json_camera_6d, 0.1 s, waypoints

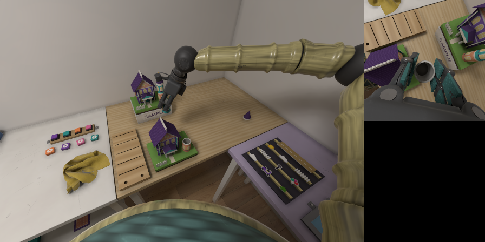R -79 -83 645, -41 57 71, 23 -69 69, 37. Base. Head 5 45. Camera 621, 0 -71 -70
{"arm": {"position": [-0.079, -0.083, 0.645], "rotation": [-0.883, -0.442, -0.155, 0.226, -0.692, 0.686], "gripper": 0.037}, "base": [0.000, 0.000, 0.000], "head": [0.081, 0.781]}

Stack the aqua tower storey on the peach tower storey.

{"arm": {"position": [-0.045, -0.060, 0.622], "rotation": [-0.876, -0.467, -0.123, 0.265, -0.678, 0.686], "gripper": 0.028}, "base": [0.000, 0.000, 0.000], "head": [0.077, 0.781]}
